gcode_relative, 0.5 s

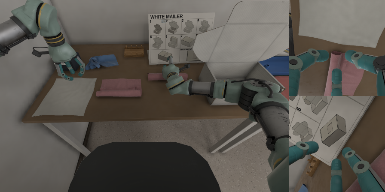R 733 -142 68, 97 0 -26, -26 0 -97, 34, tips 0 -41 145, 12 12 155, -15 8 155. L 547 320 159, 0 0 -100, 76 65 0, 31, tips 0 24 146, 20 -12 147, -20 -12 147. Base. Head 0 50. Camera 103 1 538, 64 0 -77, 0 -100 0

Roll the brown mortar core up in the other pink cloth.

T1 G91 G1 X-6.5 Y0.4 Z-3.3 A0.0 B0.0 C0.0 S34.8
